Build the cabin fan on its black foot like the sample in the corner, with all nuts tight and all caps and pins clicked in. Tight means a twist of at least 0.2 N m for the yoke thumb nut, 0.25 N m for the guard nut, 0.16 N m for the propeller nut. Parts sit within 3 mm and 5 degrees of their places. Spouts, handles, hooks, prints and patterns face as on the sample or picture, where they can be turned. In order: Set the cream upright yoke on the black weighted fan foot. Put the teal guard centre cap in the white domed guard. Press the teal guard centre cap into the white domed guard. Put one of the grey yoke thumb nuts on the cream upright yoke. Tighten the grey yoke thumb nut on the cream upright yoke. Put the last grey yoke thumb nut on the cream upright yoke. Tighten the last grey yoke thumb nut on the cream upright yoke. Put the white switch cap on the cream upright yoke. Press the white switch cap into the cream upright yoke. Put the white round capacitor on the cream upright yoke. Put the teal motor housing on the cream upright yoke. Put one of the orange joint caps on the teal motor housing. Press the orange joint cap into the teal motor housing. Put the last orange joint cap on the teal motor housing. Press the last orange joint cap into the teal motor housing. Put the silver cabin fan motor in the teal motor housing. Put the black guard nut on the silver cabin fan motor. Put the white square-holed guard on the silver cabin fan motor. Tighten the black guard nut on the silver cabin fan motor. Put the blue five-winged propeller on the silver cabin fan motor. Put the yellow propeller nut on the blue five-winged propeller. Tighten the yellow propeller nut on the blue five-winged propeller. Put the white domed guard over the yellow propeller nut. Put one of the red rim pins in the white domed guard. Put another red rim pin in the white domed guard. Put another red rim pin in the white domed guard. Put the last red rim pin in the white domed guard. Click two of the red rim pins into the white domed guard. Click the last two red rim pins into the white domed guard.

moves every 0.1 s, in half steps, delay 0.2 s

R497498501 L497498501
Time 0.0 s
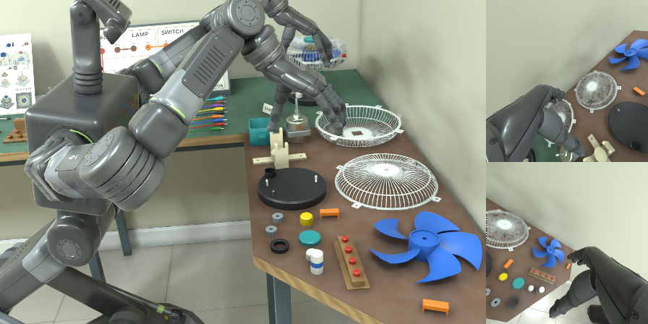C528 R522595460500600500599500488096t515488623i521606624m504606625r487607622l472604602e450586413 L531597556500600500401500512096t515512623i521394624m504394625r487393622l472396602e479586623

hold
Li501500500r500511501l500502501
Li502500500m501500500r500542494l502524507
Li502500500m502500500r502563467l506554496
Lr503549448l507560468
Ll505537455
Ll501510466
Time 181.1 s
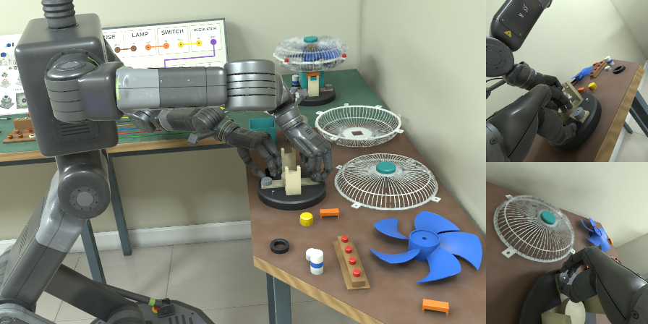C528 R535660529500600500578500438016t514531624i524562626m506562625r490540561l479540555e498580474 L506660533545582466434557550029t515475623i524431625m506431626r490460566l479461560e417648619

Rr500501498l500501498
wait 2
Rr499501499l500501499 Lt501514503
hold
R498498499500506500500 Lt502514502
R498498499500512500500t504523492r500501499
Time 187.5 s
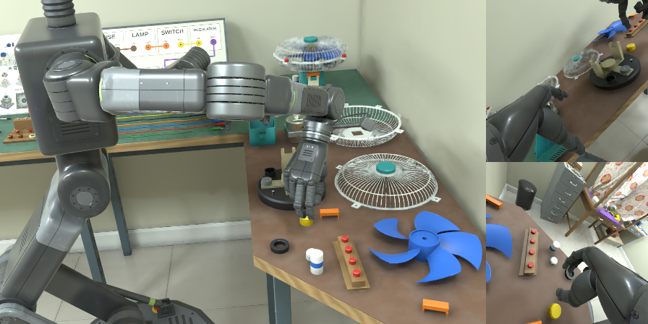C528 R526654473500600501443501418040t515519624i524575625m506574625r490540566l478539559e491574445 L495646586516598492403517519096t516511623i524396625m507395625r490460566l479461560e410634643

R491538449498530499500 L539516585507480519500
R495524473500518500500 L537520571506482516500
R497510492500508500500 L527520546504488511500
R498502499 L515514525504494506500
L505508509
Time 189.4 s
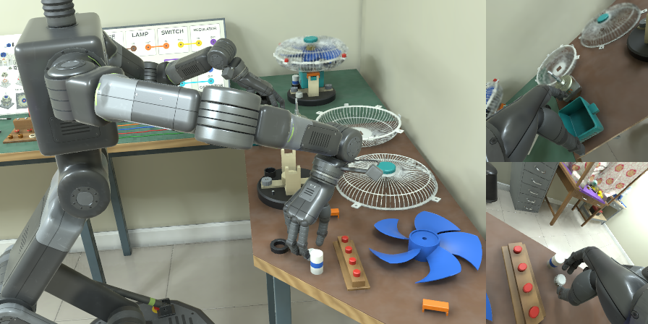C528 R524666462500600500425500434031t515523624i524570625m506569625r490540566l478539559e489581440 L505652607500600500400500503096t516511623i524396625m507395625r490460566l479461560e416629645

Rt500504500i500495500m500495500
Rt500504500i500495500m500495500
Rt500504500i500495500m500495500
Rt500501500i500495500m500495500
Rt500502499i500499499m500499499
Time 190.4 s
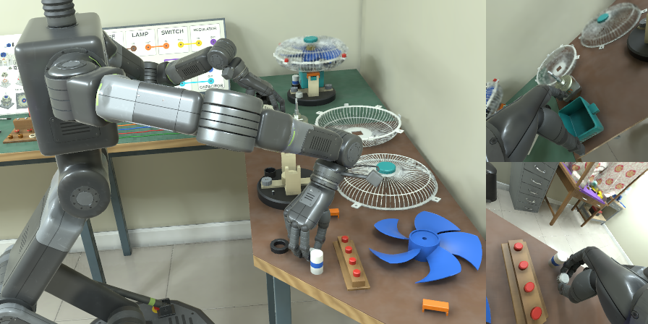C528 R524666462500600500425500434017t515530624i524562625m506561625r490540563l479540557e489581440 L505652607500600500400500503096t516511623i524396625m507395625r490460566l479461560e416629645

R438452542500490500500r500500497l500500498e491464482
R427456561500490500500r500500497l501501498
R428460577500488500500
R436468589499488502500t502514496r500501497l500501498
R448474599499488502500
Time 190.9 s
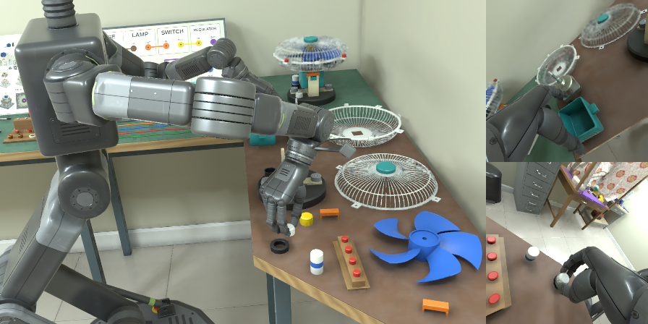C528 R510655474500600500431500428016t515529624i524561626m507560625r490540559l479540554e488574438 L505652607500600500400500503096t516511623i524396625m507395625r490460566l479461560e416629645

R464482605501488503500
R481488610502488501500r499501499l500501499
R498494612500488500500e530500605
R510504604500488500500
R522516590502490501500r500502499l500500499
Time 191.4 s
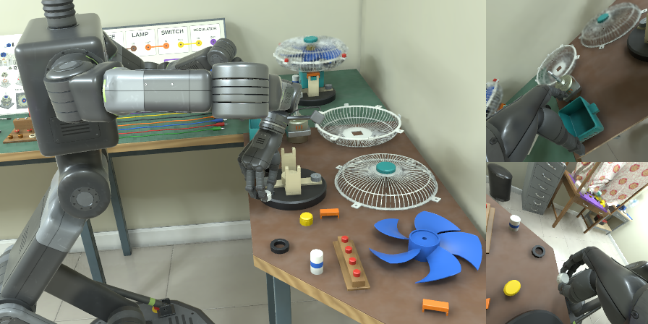C528 R503651502500600499439499421016t515529624i524561626m507560625r490541557l478542552e496574458 L505652607500600500400500503096t516511623i524396625m507395625r490460566l479461560e416629645

R519526562502492501500
R510528529 L497496496500498500500
R504522506 L497496496
hold
R499500497
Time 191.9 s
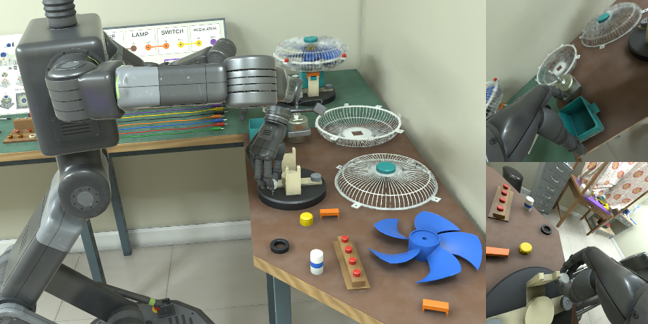C528 R507657516499600499444499417016t515529624i524561626m507560625r490543556l478542551e498579474 L505652607499600500400499502096t516511623i524396625m507395625r490460566l479461560e416630645

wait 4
R499498497
hold
R499498497
hold
hold
R499500497
R499504497
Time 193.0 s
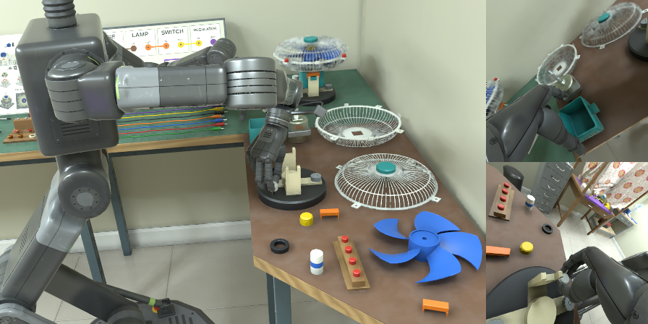C528 R507657516499600499444499417016t515529624i524561626m507560625r490543556l478542551e498579473 L505652607499600500400499502096t516511623i524396625m507395625r490460566l479461560e416630645

R498508499
R498508499
R498508499t503514496i498492497
R496510498
R496512498
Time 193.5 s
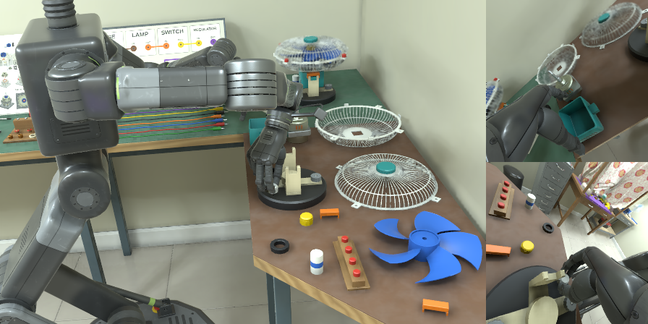C528 R508659516499600499444499417016t515530624i524561625m506560625r490543556l478542551e498580474 L505652607500600500400500502096t516511623i524396625m507395625r490460566l479461560e416630645

R499496497
hold
hold
hold
hold
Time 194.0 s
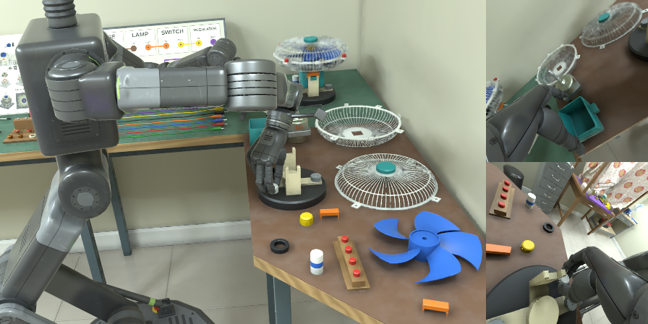C528 R508659516499600499444499417016t516529624i524561625m506560625r490543556l478542551e498580474 L505652607499600500400499502096t516511623i524396625m507395625r490460566l479461560e416630645

hold
R498494499
R496490498
R499490497
R499494497
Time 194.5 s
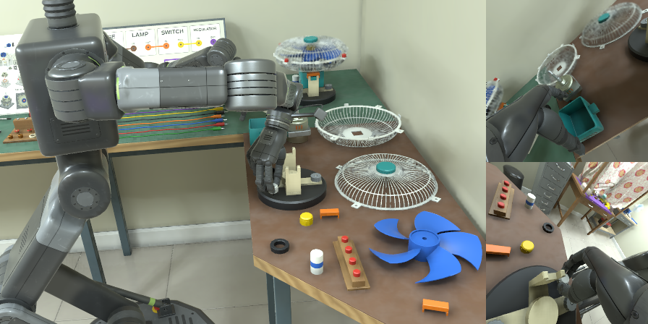C528 R507659516499600499444499417016t516529624i524561625m506560625r490543556l478542551e498580473 L505652607499600500400499502096t516511623i524396625m507395625r490460566l479461560e416630645

Rt500514496i499493498m499495498
hold
hold
R498500499503500499500
R497502501
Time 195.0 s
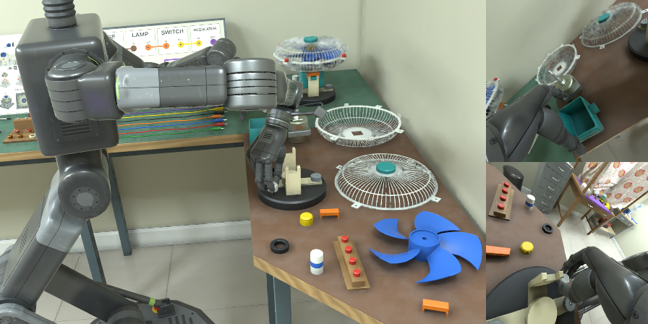C528 R507658516499600499444499417016t515529624i524561625m506560625r490543556l478542551e498579473 L505652607499600500400499502096t516511623i524396625m507395625r490460566l479461560e416630645

R497506501503500499500
R498508499
R497510496
R497510496
R498512499
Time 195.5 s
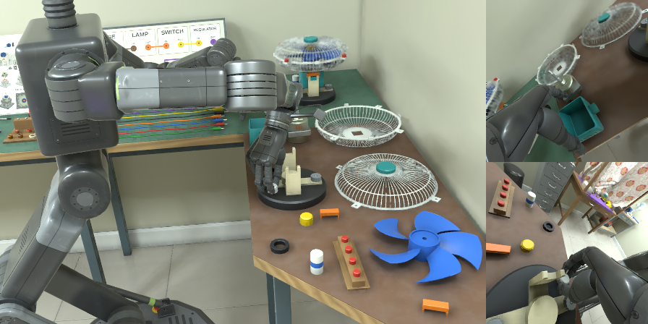C528 R507660516500600501444501417016t515529624i524561625m506560625r490543556l478542551e498580473 L505652607500600500400500502096t516511623i524396625m507395625r490460566l479461560e416630645

R498510499
hold
hold
R498498499
hold
hold
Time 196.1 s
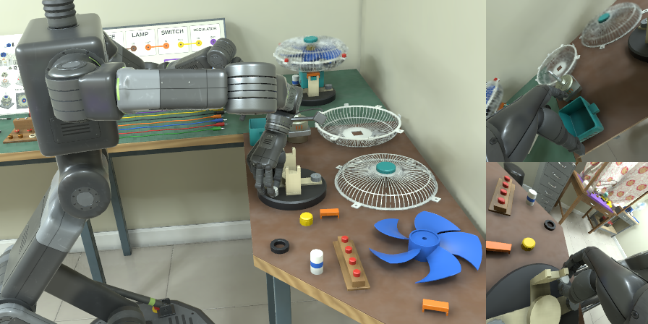C528 R507662516500600501444501417016t515529624i524561625m506560625r490543556l478542551e498581473 L505652607499600500400499502096t516511623i524396625m507395625r490460566l479461560e416630645

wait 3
R496498498t501509498i499495499m500497499
Rt500502500i500499500m500499500
Rt500499500i500501500m500501500
Rt500499500i500501500m500502500
Rt500499500i500502500m500502500
Rt500498500i500503500m500503500
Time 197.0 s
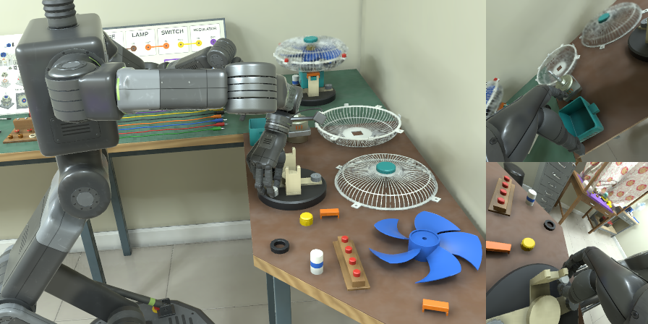C528 R507662516500600501444501417020t515527624i524562626m506561625r490543556l478542551e498581473 L505652607500600500400499502096t516511623i524396625m507395625r490460566l479461560e416630645

Rt500494500i500508500m500509500r500499502l500499501
Rt500490500i500511500m500512500r500497504l501497503
Rt500494500r500499505l501498505
Rm501505500r500499503
Rr500500502l500500502
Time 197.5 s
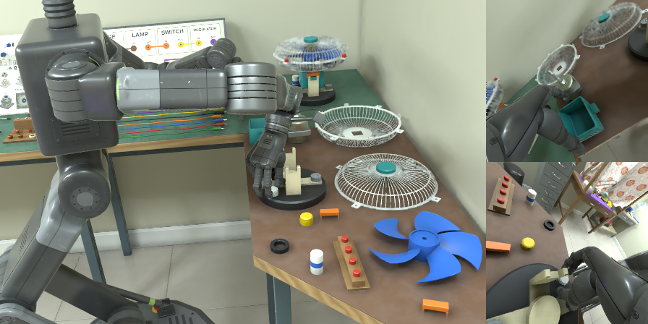C528 R507662516500600501444501417040t515518625i524573626m506573625r490541560l479539554e498581473 L505652607499600500400499502096t516511623i524396625m507395625r490460566l479461560e416630645

Rr500500502l500501503
Ri499500500r500500502
Rr500500502l500500502
R499496497r500500502l500500501
R499486497r500500502
R494474493r500500502l501500501
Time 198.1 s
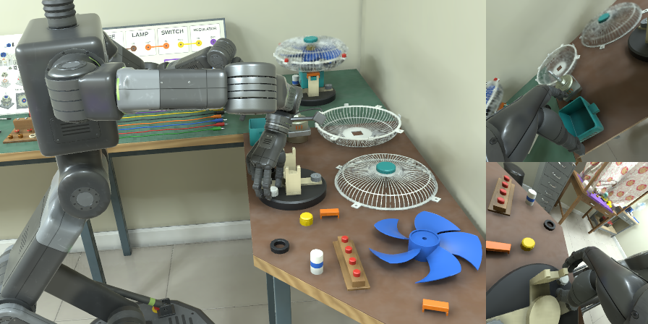C528 R507661516500600501444501417041t515518624i523574626m507575625r490541564l478540558e498581473 L505652607500600500400499502096t516511623i524396625m507395625r490460566l479461560e416630645

R485472480
R478480467498500499500r500499501
R480496468
R488510479l500499500
R494518490
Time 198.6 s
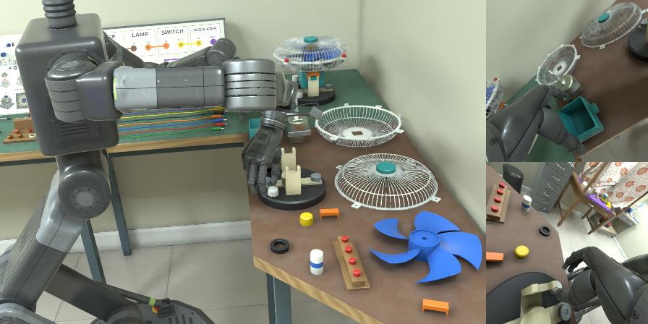C528 R504657512500600501444501417041t515518624i523574626m507575625r490540566l479540559e498578467 L505652607500600500400500502096t516511623i524396625m507395625r490460566l479461560e416630645

R497518496
R497526496t500501500
R497528496
R497528496
Rt499501501
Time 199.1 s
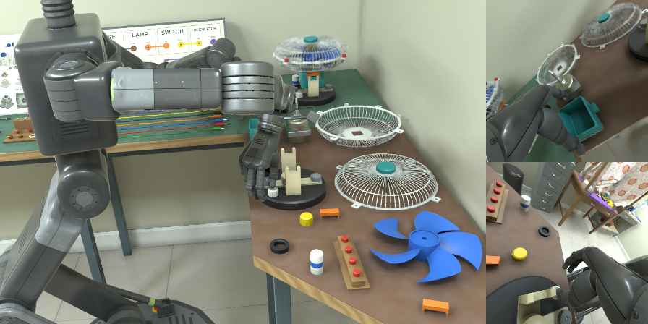C528 R503659511502600502444503417041t515519624i523574626m507575625r490540566l479539559e497579466 L504652607500600500400500502096t516511623i524396625m507395625r490460566l479461560e416629645

hold
hold
R498514495t499500501i500501500
R497500492493498506500
R495484487493492506500
R491466476496484505500t499501501
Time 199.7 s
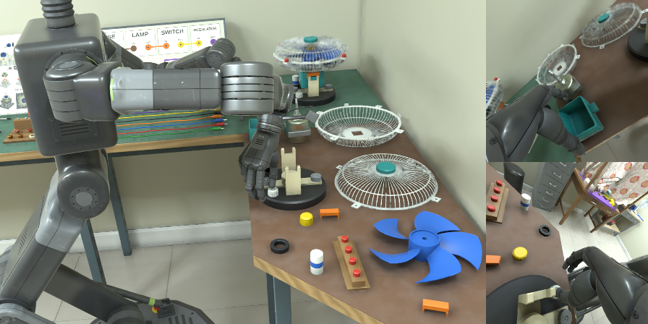C528 R503658511502600502444503417041t515518624i523575626m507575625r490540566l479539559e497578465 L505652607500600500400500502096t516511623i524396625m507395625r490460566l479461560e416630644

R485460448499472502500t500500501
R480464420500460500500t500500499
R486474398500454500500
R499482391497452501500e467472407
R512490391497452501500e460476406
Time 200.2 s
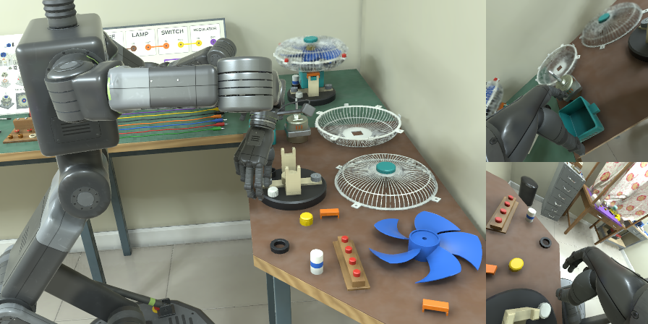C528 R500651498501600501466501406041t515519625i523575626m507575625r490540566l479539559e494572451 L505652607500600500400500502096t516511623i524396625m507395625r490460566l479461560e416630645

R523494396500452500500e451484404
R537500398500450500500e444494407
R548502403498450499500e441496414
R560508411498452499500
R568510422500452500500e442522431
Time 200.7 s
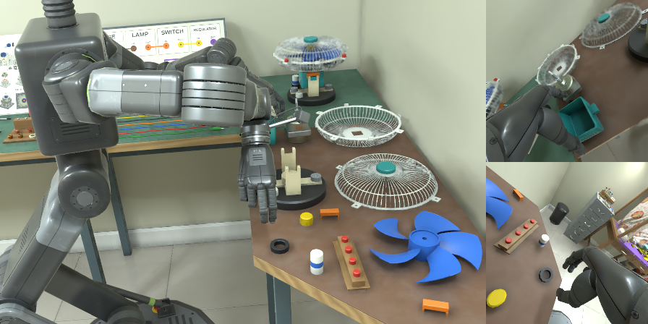C528 R506650470500600501510501400041t515519624i523575626m507575625r490540566l479539559e479568427 L505652607500600500400500502096t516511623i524396625m507395625r490460566l479461560e416629644

R573512435499454497500e450534443 Le500500500
R570516445499460497500e459532461
R552516465499472497500e477520478
R530514483499482497500e489516490
R514508498e500510500
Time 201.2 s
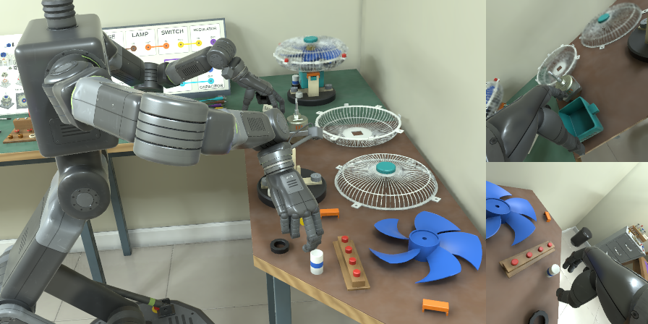C528 R522653451499600500547501412041t515519624i523575626m507575625r490540566l479539559e468574415 L505652607500600500400500502096t516511623i524396625m507395625r490460566l479461560e416630644

R504502500500498500500
hold
hold
hold
hold
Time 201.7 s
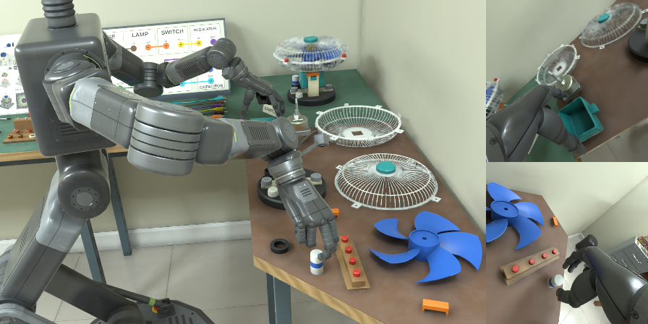C528 R525655450500600500552500415041t515519624i523575626m507575625r490540566l479539559e467575414 L505652607499600500400499502096t516511623i524396625m507395625r490460566l479461560e416629644

R499498502
R499498506
hold
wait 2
R499510502t500502501i500497500m500497500
R499522502t500504501i500494500m500495500
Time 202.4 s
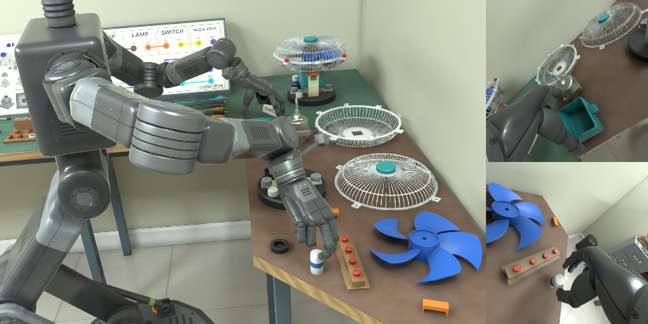C528 R525655451500600500552500415041t515519624i523575626m507575625r490540566l479539559e468575415 L505652607499600500400499502096t516511623i524396625m507395625r490460566l479461560e416629644

R498526504501500498500t500504500m500495500
R500524504t500505500i500494500m500495500
R499514502t500505500i500494500m500495500
Rt500505500i500494500m500495500
Rt500505500i500494500m500495500
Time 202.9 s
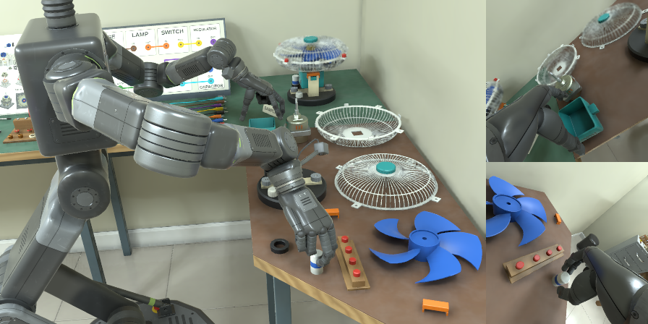C528 R525661451500600500552500415027t515525625i523567626m507567625r490540566l479539559e470577416 L505652607499600500400499502096t516511623i524396625m507395625r490460566l479461560e416629644

Rt500505500i500494500m500495500
Rt500501500i500498500m500495500
Rt501504499i500497499m500499499
Rt501511497i499494498m500497498r500501498l500501499
Rt502518495i499492497m499494497r500500497l501500497
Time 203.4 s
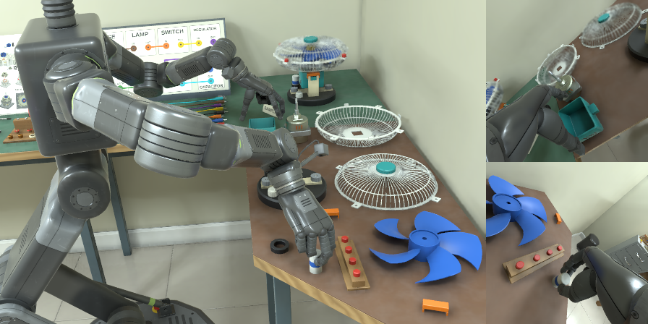C528 R525661451500600500552500415020t515527625i524562626m507562626r490540566l479539559e470577416 L505652607500600500400499502096t516511623i524396625m507395625r490460566l479461560e416629644

Rt502519494i498490497m499492497r500500497l501501497
R497492501r500500497
R497480501i498489497r500500497l501500498
R488468512r500500497l500500498
R472462531r500500497l500500498
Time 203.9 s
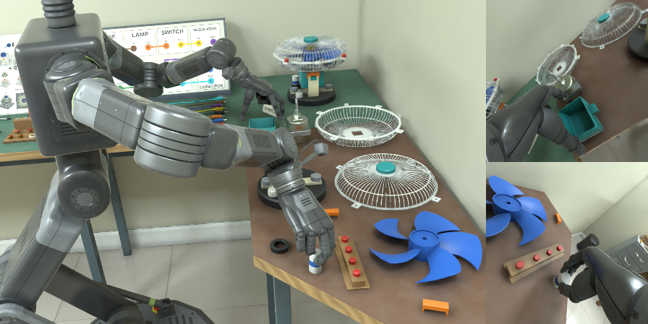C528 R525660451500600501552500415017t515530624i524562626m506562625r490540562l479540556e469577416 L505652607499600500400499502096t516511623i524396625m507395625r490460566l479461560e416629644

R455460554
R443462573i498489496r500501497l500501498e525484523
R442466585e540484541
R444470595e551488555
R449476598t501517495r499501499l500501499e558490569
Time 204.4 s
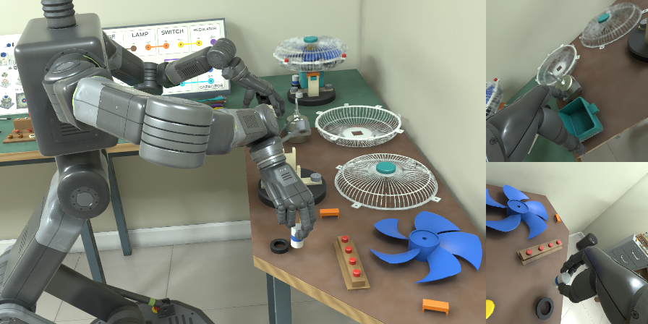C528 R516651464501600501552500415017t515530624i524562626m506562625r490541558l479540553e471575417 L505652607500600500400499502096t516511623i524396625m507395625r490460566l479461560e416629644

R455480600
R463482602
R467484606r500502499l500500499e557484604
R475486610e553462622
R481486610e539456627
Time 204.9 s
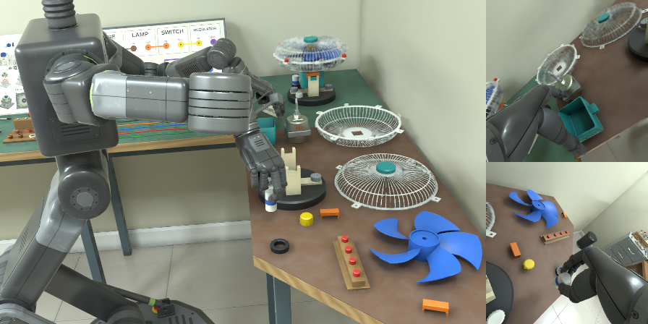C528 R504646493501600500552500415017t514529624i524561626m506562625r490542556l478542551e489571441 L505652607499600500400499502096t516511623i524396625m507395625r490460566l479461560e416630644

R488490609e529474622
R495494608e517474619
R502498607e509480613
R509500606
R513508599
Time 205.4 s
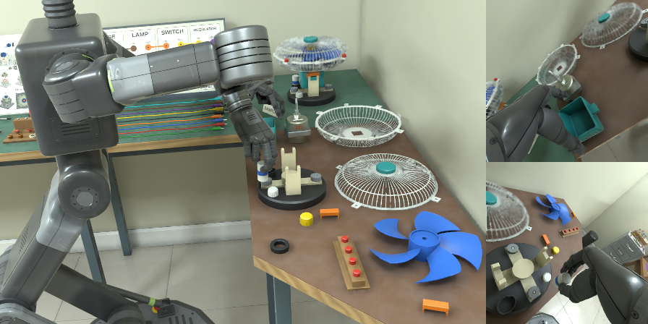C528 R503644522501600500552500415017t514529624i524561626m506562625r490543556l478541551e497563474 L505652607499600500400499502096t516511623i524396625m507395625r490460566l479461560e416630644

R516516583
R514522555
R508524526
R502520505
R501508498
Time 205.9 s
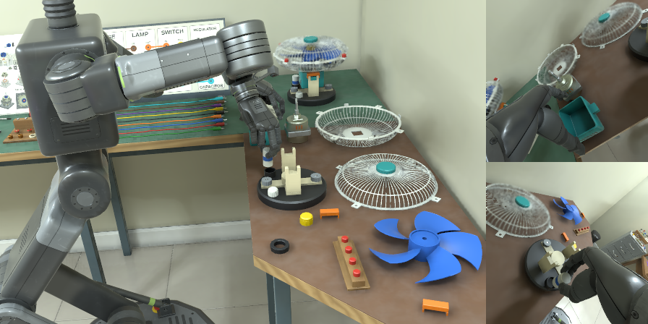C528 R507649541500600500552500415017t514529624i524561626m506562625r490543556l478541551e497569492 L505652607499600500400499502096t516511623i524396625m507395625r490460566l479461560e416630644

hold
hold
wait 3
R499498493
hold
hold
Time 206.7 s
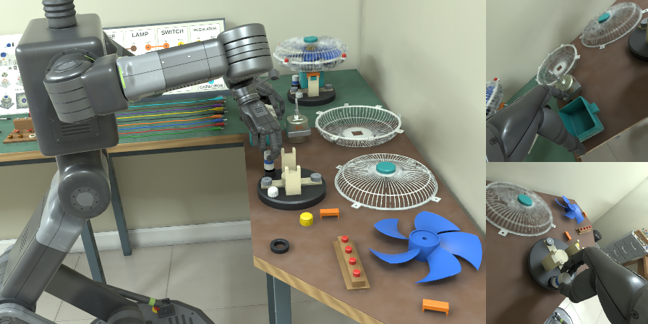C528 R507650541500600500552500415017t514529624i524561626m506562625r490543556l478541551e497569492 L505652607500600500400500502096t516511623i524396625m507395625r490460566l479461560e416630644

hold
hold
R499498497502500496500
R499500497504500495500
R500504496504500495500
R500508496
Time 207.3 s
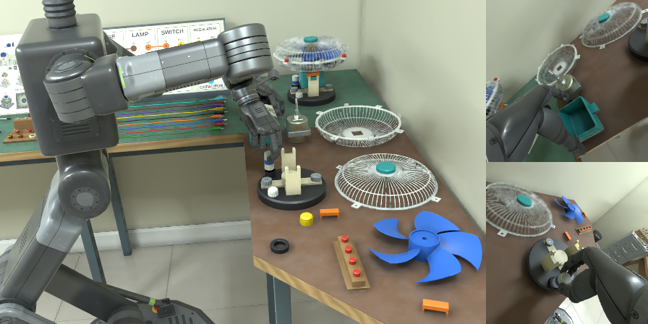C528 R507650540502600502552500415017t514529624i524561626m506562625r490543556l478541551e497569491 L505652607500600500400500502096t516511623i524396625m507395625r490460566l479461560e416630644

R497510496
R498510499
R498510499
R499514497
R499516497
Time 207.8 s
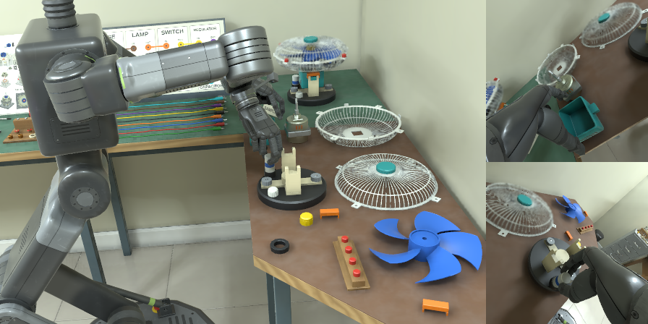C528 R507652540503600502552500415017t514529624i524561626m506561625r490543556l478541551e497571491 L505652607500600500400500502096t516511623i524396625m507395625r490460566l479461560e416630644

R499516497t503517495i498489496
R497518496500500500500
R498520495
R499522497
R499522497
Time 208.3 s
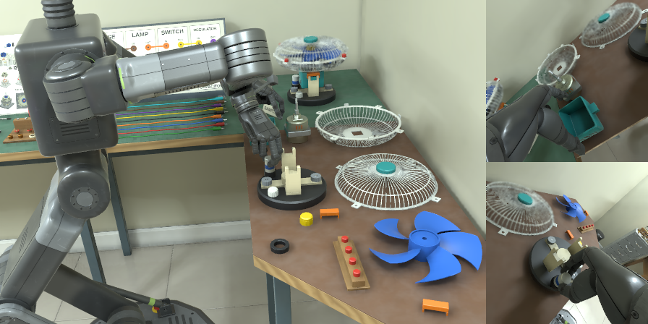C528 R507655540504600503552500415017t514529624i523561625m506561624r490543556l478541551e497572492 L505652607500600500400500502096t516511623i524396625m507395625r490460566l479461560e416630644

hold
hold
R499498497
hold
hold
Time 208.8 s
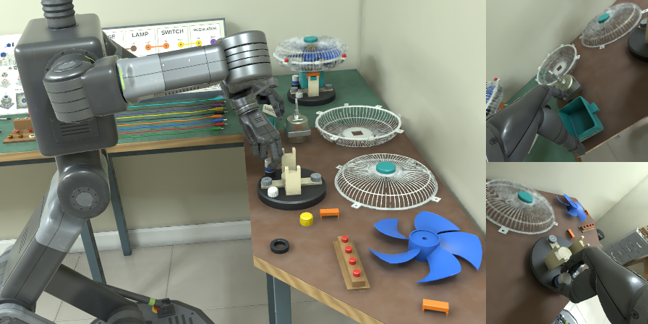C528 R507656540504600503552500415017t514529624i523561625m506561625r490543556l478541551e497573492 L505652607500600500400500502096t516511623i524396625m507395625r490460566l479461560e416630644

hold
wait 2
Rt502510498i499494499m500497499 L499504497t499496501i500504500m500505500
Rt500501500i500499500m500499500 L499510497i500504500
Rt500499500i500501500m500501500 L498520495t500496501m500505500
Rt500499500i500502500m500502500 L499526493t500494500m500505500
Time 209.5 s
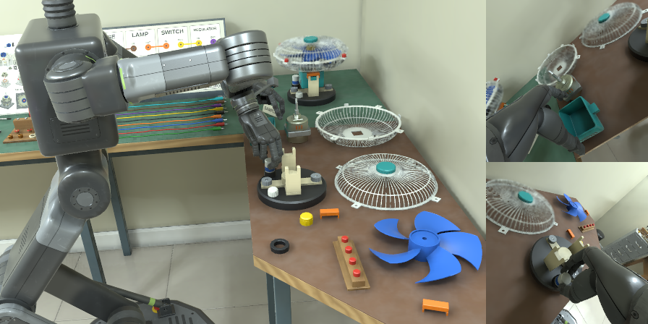C528 R507656540504600502552500415018t514528624i523561626m506561625r490543556l478541551e497573492 L505653607500600500400500502095t515509624i524401626m507398625r490460566l479461560e416630644

R497492496t500498500i500502500m500502500 L498522495i500497498m500505500
R497482496t500498500i500503500m500503500 L497514496t500496500i500496498m500505500
R500472496t501493499i500509499m500508500r500499502l500499501 L497506496t500495500i500492498m500505500
R503466493t501494500i500509500m500509501r500500504l501498506 Lt500495500m500505500
R510464485t501497500m500507500r500499504l500499504 Lt500495500m500505500
